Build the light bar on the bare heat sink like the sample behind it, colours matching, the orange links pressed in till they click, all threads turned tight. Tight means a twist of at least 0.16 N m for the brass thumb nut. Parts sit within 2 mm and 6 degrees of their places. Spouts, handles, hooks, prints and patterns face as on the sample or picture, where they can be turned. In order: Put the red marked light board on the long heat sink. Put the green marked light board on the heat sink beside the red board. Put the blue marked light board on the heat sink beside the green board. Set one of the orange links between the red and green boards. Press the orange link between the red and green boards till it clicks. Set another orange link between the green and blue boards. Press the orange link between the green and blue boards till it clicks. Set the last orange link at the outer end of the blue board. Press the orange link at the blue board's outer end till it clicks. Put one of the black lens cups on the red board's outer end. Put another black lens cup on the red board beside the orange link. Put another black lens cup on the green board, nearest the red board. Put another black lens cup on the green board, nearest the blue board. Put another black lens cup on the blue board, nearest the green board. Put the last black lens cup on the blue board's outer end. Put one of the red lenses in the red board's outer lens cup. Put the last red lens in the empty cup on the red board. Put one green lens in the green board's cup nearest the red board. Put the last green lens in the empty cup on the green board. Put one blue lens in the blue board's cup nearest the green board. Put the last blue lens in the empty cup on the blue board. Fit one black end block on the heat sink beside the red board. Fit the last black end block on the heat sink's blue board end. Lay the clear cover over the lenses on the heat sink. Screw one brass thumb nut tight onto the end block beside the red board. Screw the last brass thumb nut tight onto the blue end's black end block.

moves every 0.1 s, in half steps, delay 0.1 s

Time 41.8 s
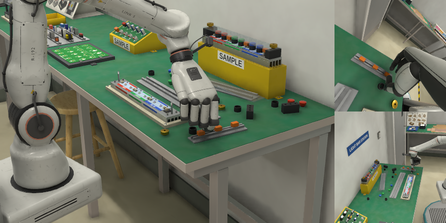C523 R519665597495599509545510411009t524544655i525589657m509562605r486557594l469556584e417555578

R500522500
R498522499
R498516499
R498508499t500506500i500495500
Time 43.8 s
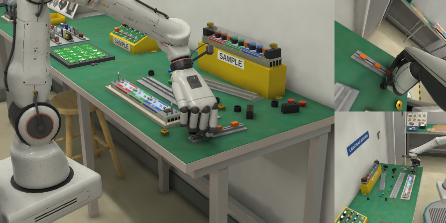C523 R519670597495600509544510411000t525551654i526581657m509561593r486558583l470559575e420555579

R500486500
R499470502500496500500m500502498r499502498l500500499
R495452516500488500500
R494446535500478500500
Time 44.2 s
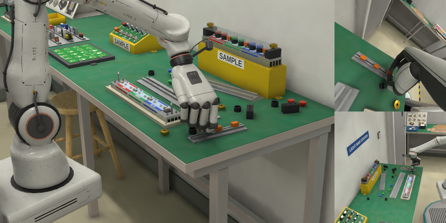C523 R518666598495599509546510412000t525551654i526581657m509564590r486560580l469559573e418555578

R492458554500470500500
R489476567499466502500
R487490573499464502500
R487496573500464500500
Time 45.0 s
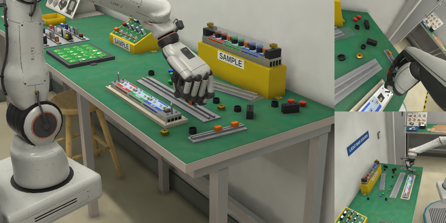C523 R513658626492600503583509445000t525551654i526580657m509564589r486560580l469559573e413554577

R468500569504464501500
R462502564503464500500
R456500562503464500500
R453500559502464501500
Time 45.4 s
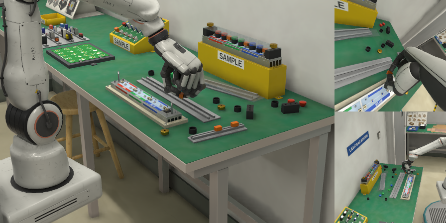C523 R506658641490600501595509470000t525551654i526580657m509564589r486560580l469559573e412554576

R451500555503464502500
R447502553503462502500
R444500548502462501500
R442500547502464501500
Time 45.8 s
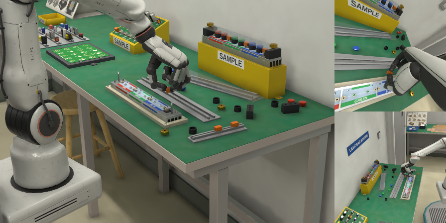C523 R495658653490599498599510497000t525551654i526580657m509564589r486560580l469559573e409554574

R441500545503464502500
R441500545503464502500
R442502547503464502500
R442504547503464502500
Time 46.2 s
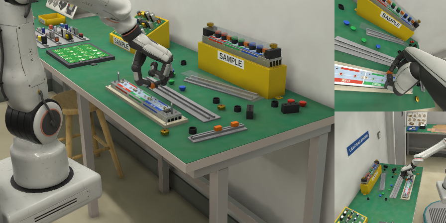C523 R482659663491599495596510524000t525551654i526580657m509564589r486560580l469559573e407554571

R444506548503466502500
R447508547502466501500
R461512538502476501500
R477514528502486504500
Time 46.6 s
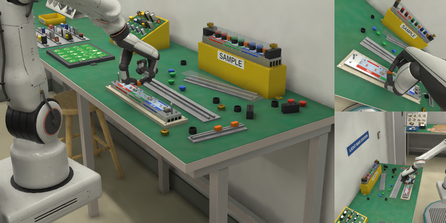C523 R471660673492599493587510548000t525551654i526580657m509564589r486560580l469559573e407554571

R490510513502494504500
R498502503
hold
hold
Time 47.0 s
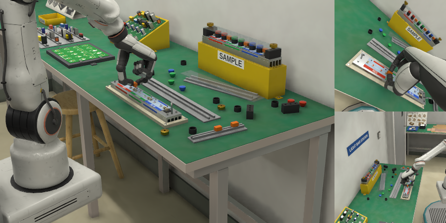C523 R469662676491599493585511552000t525551654i526580657m509564589r486560580l469559573e408554573

R500504497505498496500t500504499i501494496r500501499
R500508497508498493500
R500510497
R501512498502500497500
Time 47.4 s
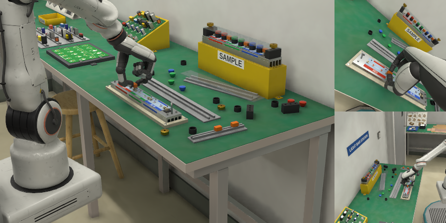C523 R469663676494600496585507553001t525550654i526580657m509564589r486561579l469559573e408554571

hold
hold
hold
Rt501504499i501496498
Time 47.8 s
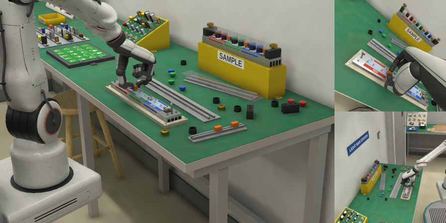C523 R469664676495600497585506553001t525550654i526580656m509564589r486561579l469559573e408554571

Rt500501499i500498499
Rt500499500i500501500
Rt500498500i500501500
Rt500498500i500502500
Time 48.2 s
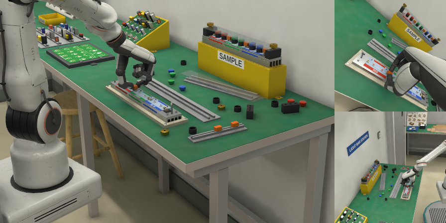C523 R469664676495600497585506553002t525549654i526581657m509564589r486561579l469559573e408554571

Rt500497500i500502500
Rt500496500i499504500
Rt500498500i499505500m500499504r500499502l500499502
Rm500499508r500495505l500500504
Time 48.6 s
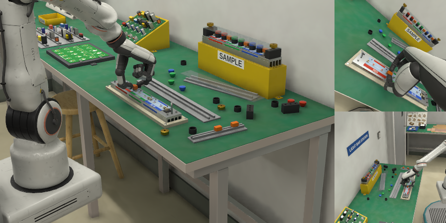C523 R469664676495600497585506553008t525546654i525585657m509564589r486561579l469559573e408554571

Rm500499508r500497509l501497507
Rm499500509r500499505l501499504
R500490497503500500500m499499507r500500503l501498507
R498482499506500499500m500498506r500500503l501498504
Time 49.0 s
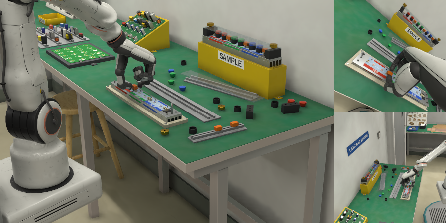C523 R469664676495600497585506553009t525545654i525588657m509563600r486557587l469557579e408554571

R497480500513500500500m500499504l501498504
R498484503517500500500m500500503r500500503l501500502
R496490502513500500500r500500503
Rr500500503
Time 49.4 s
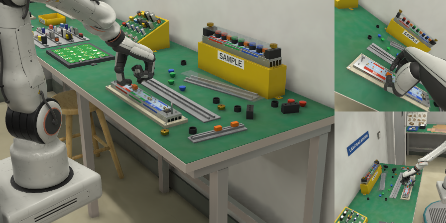C523 R469661677495600506585501553008t525545654i525588657m509561605r486557591l470555584e406555567

Rr500500503l500500501
R501500498t500502501i501497500
R501500498t500505501i501495500
Rt500504500i501495500
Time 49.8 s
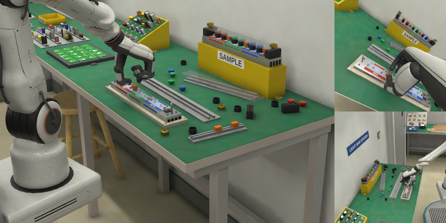C523 R468661677496600507585500553006t525546655i525587657m509561605r486557594l470556585e405555566

Rt500504500i500495500
Rt500503500i500495500
Ri500495500
Rt500503500i501494500
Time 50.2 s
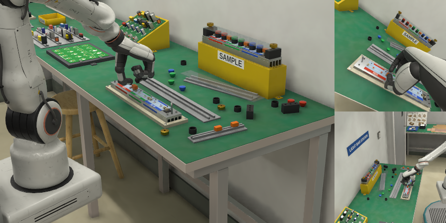C523 R468661677496600507585500553000t525551655i526581657m509561605r486557594l470556585e405555566

Rt500504500i501494500
Rt500504499
Rt500504499i500497499
Rt500504499
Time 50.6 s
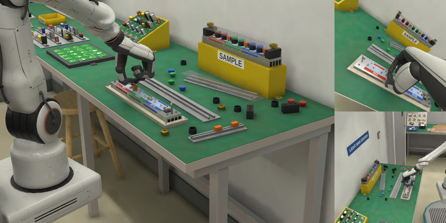C523 R468661677496600507585500553000t525556655i527575657m509561605r486557594l470556585e405555566

R501500498t500504500
Rt500504498i501494497m500500499r500500499l501500499
Rt500501499i501496498m500500495r500500496l501500496
R500500500
Rm500500495r500500496l501500496
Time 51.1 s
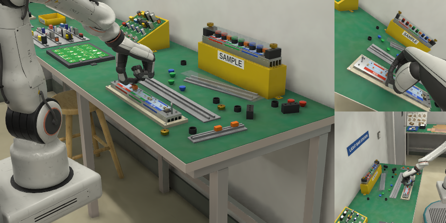C523 R469661677496600507585500553000t524557654i527574657m509561603r486557593l470556584e405555566

Rm500500496r500501496l500501497
R500500497m500501497l500501497
Rt500501499i500498499l500501498
Rr499501499
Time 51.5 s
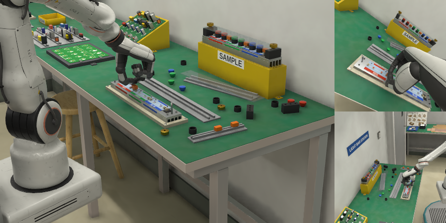C523 R468661677496600507585500553000t524556654i527574657m509562598r486557587l470557579e405555566

R501504498
R501510498
R500516500
R498516499
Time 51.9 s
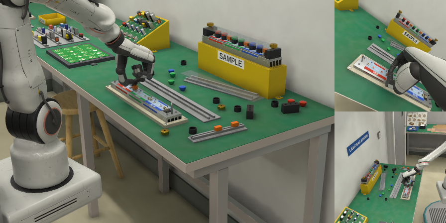C523 R469662677496600507585500553000t524556654i527574656m509562597r486558586l470557578e405555566

R500522497499500502500t501507497i501493496
R500528497t502514494i502487493m500500498r500501498l500500499
R500532497t503517492i503484491m500500496r500501497l500501497
R498536496i502485492m500500496r500501496
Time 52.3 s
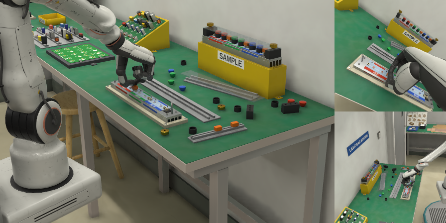C523 R469663677496600508585500553000t524556652i528573654m509562597r486558586l469557578e406555567

Rt502516495m500500496r500501496l501501497
Rm500501497r500501497l500501497
R500526493i502486494m500501497r500502497
R500516493t504515495i502487494
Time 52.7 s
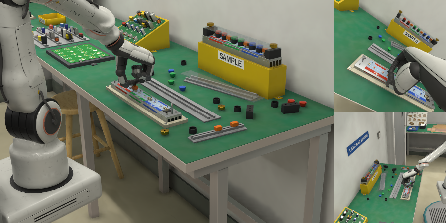C523 R468663678496600508585499553000t522558651i527571653m509563591r486559581l469559574e406555567

R500500493t503509498i501494497m500500502r500500502l501499502
R501486496t502496501i498506501m500498510r500497509l502496505
R501478498t501487503i497515502m500500511r500497512l501497510
R501476498t501486503i498515501m500499512
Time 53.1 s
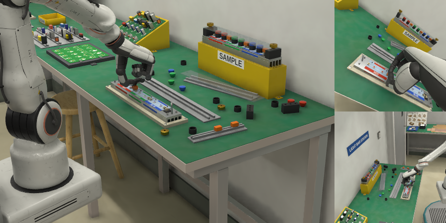C523 R468662677495600507585501553000t523558653i527574655m509563593r486559583l469557575e405555566

R500484497t500490501i498511501r500500506l500500505
Rt500497500m500500503l501500503
R500498500m500500501
hold
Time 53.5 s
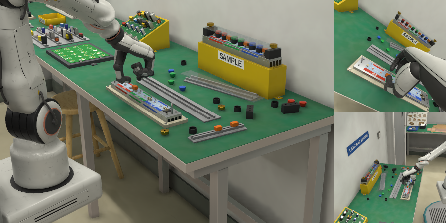C523 R468659677495600507585501553009t524545654i525589656m509562605r486557593l470555584e405555565

hold
hold
R501486498
R502472494500496500500
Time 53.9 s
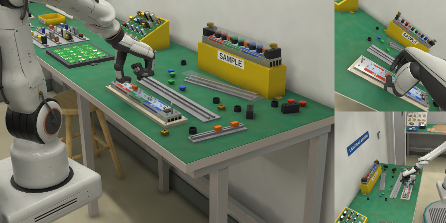C523 R468658677495600507585501553009t524545655i525589656m509562605r486557594l470555585e405555565

R517462478501486498500
R535464461498480499500
R542476454498476499500
R542490454500476500500
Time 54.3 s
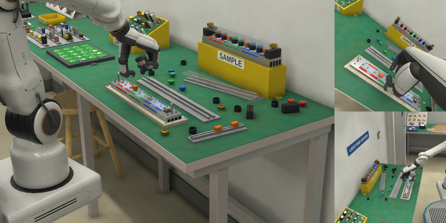C523 R473651672495600506578500562009t524545655i525589656m509562605r486557594l470555585e401556561

R541498453498476499500
R541500453500476497500
R541502453500476497500
R542502454500474497500
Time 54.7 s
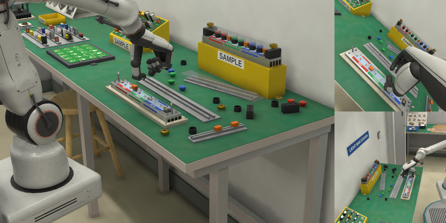C523 R482651662495600505566500575009t524545655i525589656m509562605r486557594l470555585e397556561

R543504453498474499500
R545504451498474499500
R548504446500470497500
R553504440500466497500
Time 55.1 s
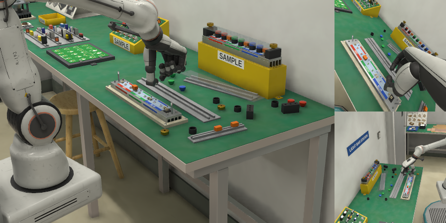C523 R491651652495600504549499587009t524545655i525589656m509562605r486557594l470555585e398555567

R557506435498464499500
R558508433498464499500
R557508435500464497500
R557506435498464496500
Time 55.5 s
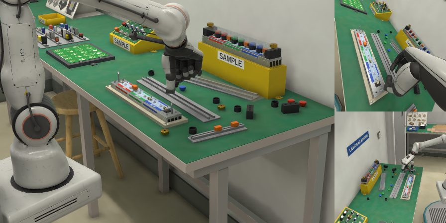C523 R503652638495600504525497597009t524545655i525589656m509562605r486557594l470555585e408554574

R558506433497464498500
R557508435497464500500
R557508435498464499500
R557508435498464499500
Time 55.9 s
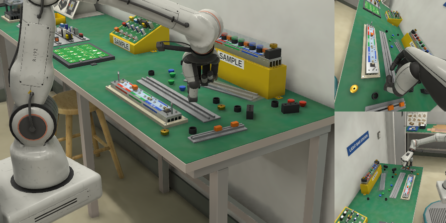C523 R516653624497600504498496600009t524545655i525589656m509562605r486557594l470555585e425556576

R557512435498462499500
R555516437498464499500
R549526442497464500500
R542540451497466500500
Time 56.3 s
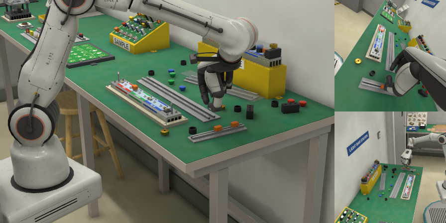C523 R528656610497600505471495596009t524545655i525589656m509562605r486557594l470555585e444561575

R527546468497474500500
R510540487497484498500
R500526497497490498500
hold
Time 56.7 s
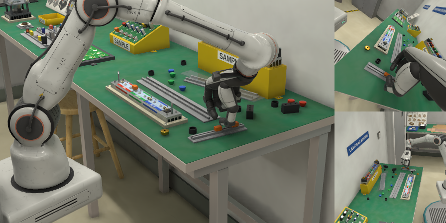C523 R533665604497600504455495589009t524545655i525589656m509562605r486557594l470555585e457568574

hold
R499498502
hold
hold
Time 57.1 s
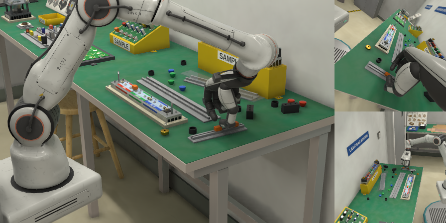C523 R533665604497600503455496589009t524545655i525589656m509562605r486557594l470555585e457569574

R497498500
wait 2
R497500500
R499506502
R499512504500502500500
R498518503
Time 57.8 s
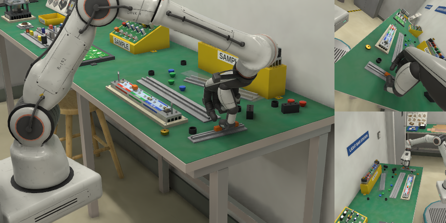C523 R533666605497600503455496589009t524545655i525589656m509562605r486557594l470555585e457569574

R496520502
R497516500
R500508500t500503500i500498500
R500504500t500505500i501495500
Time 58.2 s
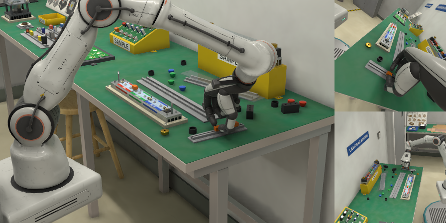C523 R533670605497600503455496589009t524545655i525589656m509562605r486557594l470555585e458569575

R498502499t500505500
R497502500i501495500
Rt500498500i500495500
Rt500497500i500495500
